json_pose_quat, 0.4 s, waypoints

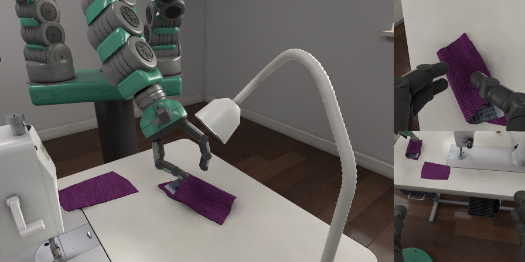R 497 -298 1016, 65 43 -63, 54 -84 -1, 126, tips 0 -75 146, 12 74 147, -12 74 147. L 769 172 835, 42 42 -80, 7 -90 -43, 26, tips 0 22 145, 12 -21 146, -12 -21 147. Camera 1219 60 1134, -88 23 -42, 25 97 0
{"right": {"position": [0.497, -0.298, 1.016], "rotation": [0.127, -0.865, -0.254, -0.414], "gripper": 0.126, "thumb": [0.000, -0.075, 0.146], "index": [0.012, 0.074, 0.147], "middle": [-0.012, 0.074, 0.147]}, "left": {"position": [0.769, 0.172, 0.835], "rotation": [0.225, -0.949, 0.014, -0.220], "gripper": 0.026, "thumb": [0.000, 0.022, 0.145], "index": [0.012, -0.021, 0.146], "middle": [-0.012, -0.021, 0.147]}}

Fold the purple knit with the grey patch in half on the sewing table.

{"left": {"position": [0.768, 0.170, 0.841], "rotation": [0.210, -0.951, 0.013, -0.227]}}
